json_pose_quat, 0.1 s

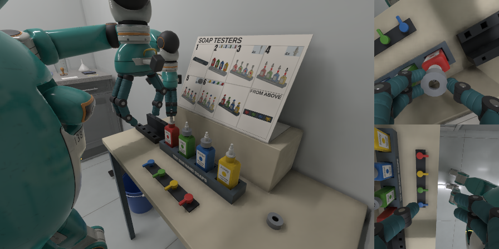R 295 -121 275, -1 0 -100, -96 -29 1, 49, tips 0 -33 145, 12 32 147, -12 32 146. L 450 81 184, -2 -1 -100, 35 94 -2, 26, tips 0 21 145, 12 -23 147, -12 -22 146. Base. Camera 205 -490 427, 43 78 -44, 87 -48 0
{"right": {"position": [0.295, -0.121, 0.275], "rotation": [0.001, 0.803, -0.596, -0.003], "gripper": 0.049, "thumb": [0.000, -0.033, 0.145], "index": [0.012, 0.032, 0.147], "middle": [-0.012, 0.032, 0.146]}, "left": {"position": [0.450, 0.081, 0.184], "rotation": [0.007, -0.178, -0.984, 0.006], "gripper": 0.026, "thumb": [0.000, 0.021, 0.145], "index": [0.012, -0.023, 0.147], "middle": [-0.012, -0.022, 0.146]}, "base": [0.000, 0.000, 0.000]}

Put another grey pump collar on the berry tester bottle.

{"right": {"position": [0.295, -0.122, 0.275], "thumb": [0.000, -0.033, 0.146]}, "left": {"position": [0.450, 0.081, 0.168], "rotation": [0.007, -0.177, -0.984, 0.007], "gripper": 0.011, "thumb": [0.000, -0.003, 0.135], "index": [0.012, -0.002, 0.139], "middle": [-0.012, -0.004, 0.139]}}
